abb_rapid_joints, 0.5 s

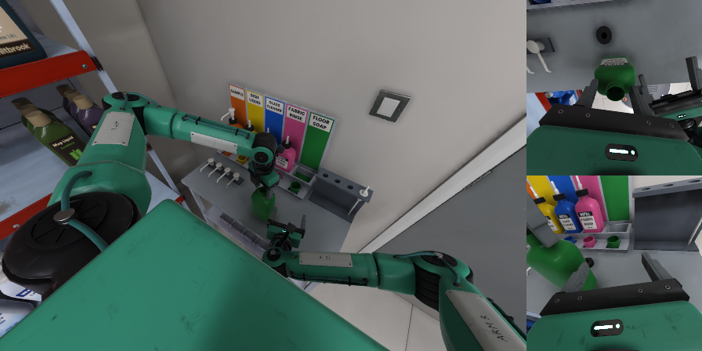R joints 56 0 -117 102 -21 -95 -73, 454 144 110, 92 25 -29, 26 -97 0, 100. L joints 80 59 -100 123 76 -78 48, 458 264 174, 0 0 -100, -30 -95 0, 60. Torso joints 710. Base. Camera 120 45 737, 54 35 -76, 55 -84 0
T_ROB_R: MoveAbsJ [56.4,0.3,-117.3,102.0,-20.9,-95.5,-72.6], vmax, fine, tool0;
T_ROB_R: g_MoveTo 99.9;
T_ROB_L: MoveAbsJ [80.1,59.1,-99.7,122.8,75.6,-77.8,48.5], vmax, fine, tool0;
T_ROB_L: g_MoveTo 59.6;
Set_torso [709.9];
Set_base [0.0,0.0,0.0];

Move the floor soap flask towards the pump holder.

T_ROB_R: MoveAbsJ [56.4,0.3,-117.3,102.0,-20.9,-95.4,-72.6], vmax, fine, tool0;
T_ROB_L: MoveAbsJ [79.9,59.1,-99.7,122.7,75.4,-77.6,48.3], vmax, fine, tool0;
T_ROB_L: g_MoveTo 25.6;
Set_base [0.0,0.1,0.0];
